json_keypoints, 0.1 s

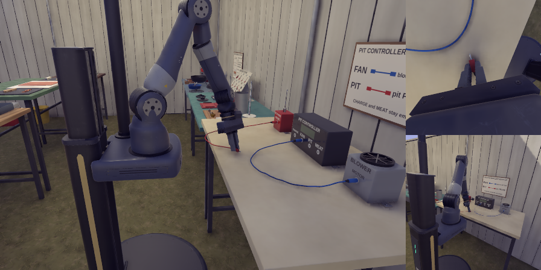R 402 55 27, 18 -28 -94, -84 -55 0, 12. Base. Camera 156 -885 438, 11 93 -35, 99 -11 1
{"arm": {"points": [380.0, 89.1, 140.1, 415.3, 63.6, 27.2, 388.9, 46.3, 27.2]}, "base": [0.0, 0.0, 0.000]}

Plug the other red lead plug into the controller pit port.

{"arm": {"points": [402.0, 82.3, 167.6, 433.7, 57.2, 54.1, 417.9, 45.0, 54.2]}, "base": [0.2, 0.0, 0.000]}
